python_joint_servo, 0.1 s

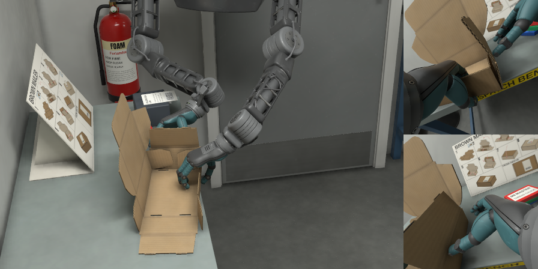R joints 38 -4 -66 67 -28 -93 162, 620 15 874, 81 12 -57, 12 -99 -4, 96, tips 32 -15 121, 21 99 125, 4 99 126, -12 99 122. L joints 56 12 -44 30 91 -55 -69, 705 125 831, 4 -21 -98, -50 84 -20, 38, tips 15 -25 123, 21 -73 124, 4 -81 125, -13 -78 121. Torso joints 382. Base. Camera 2157 674 1897, -81 -29 -51, -31 95 -5
right.servo_j([0.671, -0.062, -1.144, 1.178, -0.492, -1.628, 2.832])
right.gripper.move(0.096)
right.move_thumb(0.032, -0.015, 0.121)
right.move_index(0.021, 0.099, 0.125)
right.move_middle(0.004, 0.099, 0.126)
right.move_ring(-0.012, 0.099, 0.122)
left.servo_j([0.985, 0.212, -0.773, 0.525, 1.585, -0.963, -1.206])
left.gripper.move(0.038)
left.move_thumb(0.015, -0.025, 0.123)
left.move_index(0.021, -0.073, 0.124)
left.move_middle(0.004, -0.081, 0.125)
left.move_ring(-0.013, -0.078, 0.121)
torso.move(0.382)
base.move(0.000, 0.000, 0.000)

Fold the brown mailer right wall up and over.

right.servo_j([0.671, -0.073, -1.138, 1.163, -0.495, -1.637, 2.843])
right.gripper.move(0.094)
right.move_thumb(0.036, -0.009, 0.122)
right.move_index(0.021, 0.100, 0.125)
right.move_middle(0.004, 0.099, 0.125)
left.servo_j([0.991, 0.206, -0.787, 0.515, 1.572, -0.974, -1.189])
left.gripper.move(0.018)
left.move_thumb(0.016, -0.032, 0.122)
left.move_index(0.021, -0.067, 0.124)
left.move_middle(0.004, -0.074, 0.125)
left.move_ring(-0.013, -0.072, 0.121)
